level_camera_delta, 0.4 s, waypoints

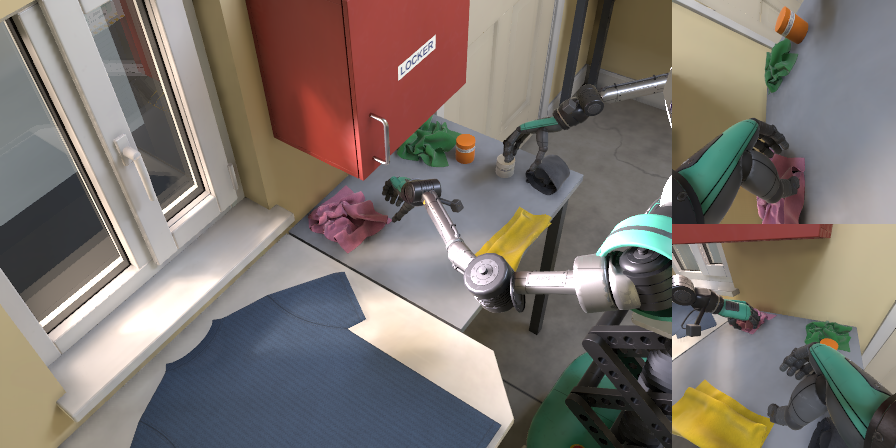R 355 1267 1343, -35 79 -50, -82 0 57, 52, tips 14 13 124, 21 80 125, 4 80 125, -13 81 122, -28 83 109. L 30 1354 1287, -46 89 6, -12 0 -99, 43, tips 15 -18 124, 21 -76 125, 4 -76 125, -12 -77 122, -28 -79 109. Base. Camera 2169, -7 73 68, 100 9 0

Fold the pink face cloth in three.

R500500500500500500501t500500500i500500500m500500500r500500500l500500500 L479518500500500499498t500497501i500500500m500501500r500501500l500501500 B500500500
